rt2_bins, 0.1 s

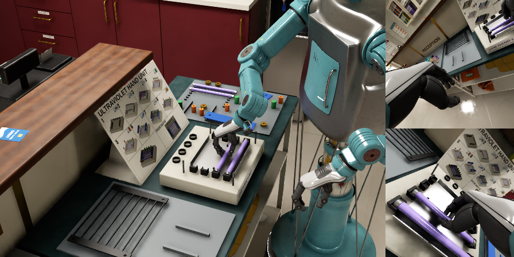R 454 17 84, -8 6 -99, 81 -58 -10, 10, tips 15 36 124, 24 61 125, 6 61 125. L 349 441 203, 0 0 -100, -98 18 0, 30, tips 15 -24 124, 23 -69 125, 7 -70 125. Base. Camera 845 1267 1070, -18 -81 -56, -97 23 -2

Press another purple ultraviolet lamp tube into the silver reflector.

0 128 128 134 128 128 128 225 128 128 128 128 128 128 128 128 128 128 128 128 128 128 128 176 128 128 128 128 128 128 128 128 128 128 128 128
